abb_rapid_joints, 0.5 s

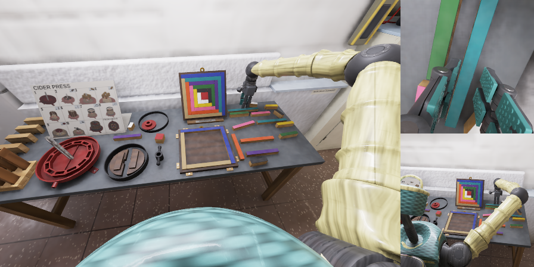R joints 113 40 43 74 -62 -66 -70, 891 -417 773, 0 0 -100, 100 -1 0, 30. Torso joints 498. Base. Camera 129 -12 1346, 68 -9 -73, -13 -99 0
MoveAbsJ [113.0,40.2,42.6,73.6,-62.0,-66.4,-69.5], vmax, fine, tool0;
g_MoveTo 30.0;
Set_torso [498.1];
Set_base [0.0,0.0,0.0];

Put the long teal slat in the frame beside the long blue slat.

MoveAbsJ [111.8,40.5,43.3,73.6,-63.0,-65.7,-69.0], vmax, fine, tool0;
Set_torso [498.9];
